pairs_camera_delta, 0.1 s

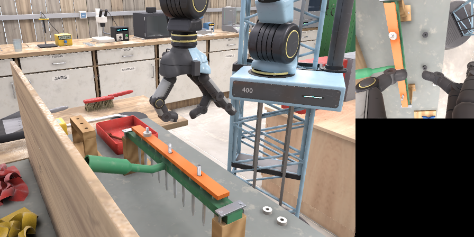R 15 -1 787, 0 93 36, 90 -16 40, 33, tips 0 -29 158, 30 124 157, 0 27 161, -30 122 160. Camera 495, -1 -93 -36

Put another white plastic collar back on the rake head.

position x=+53 y=+8 z=-23 rotation rx=+0.0 ry=-1.7 rz=-1.1 grip=+1 thumb thumb_x=+0 thumb_y=-1 thumb_z=+0 index index_x=+0 index_y=+0 index_z=+0 middle middle_x=+0 middle_y=+0 middle_z=+0 ring ring_x=+0 ring_y=+4 ring_z=-4
